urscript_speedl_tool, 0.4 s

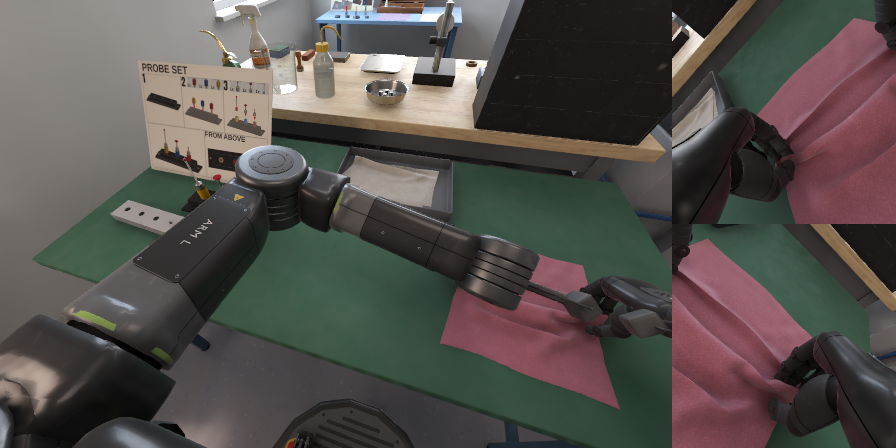R 427 462 171, 0 100 2, 21 -2 98, 15, tips 15 29 123, 20 62 125, 4 56 125, -13 55 122, -28 84 110. L 244 461 242, 1 100 1, -50 2 -86, 0, tips 17 -46 120, 21 -59 125, 4 -63 123, -12 -58 122, -28 -87 110. Base. Camera 1296, -3 75 66, 100 4 0

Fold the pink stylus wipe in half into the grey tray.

speedl(in_tool([0.000, 0.002, -0.003, 0.00, 0.00, 0.00]), a=5) # right
rq_move(206) # right
set_thumb([0.000, 0.000, 0.000]) # right
set_index([0.000, 0.000, 0.000]) # right
set_middle([0.000, -0.011, -0.001]) # right
set_ring([0.000, -0.013, 0.000]) # right
set_little([-0.002, -0.017, 0.000]) # right
speedl(in_tool([0.001, -0.004, -0.007, 0.01, 0.00, 0.00]), a=5) # left
rq_move(255) # left
set_thumb([0.000, 0.000, 0.000]) # left
set_index([0.001, 0.005, 0.001]) # left
set_middle([-0.001, 0.003, 0.000]) # left
set_ring([0.000, 0.000, 0.000]) # left
set_little([0.000, 0.000, 0.000]) # left
set_base([0.000, 0.000, 0.000])
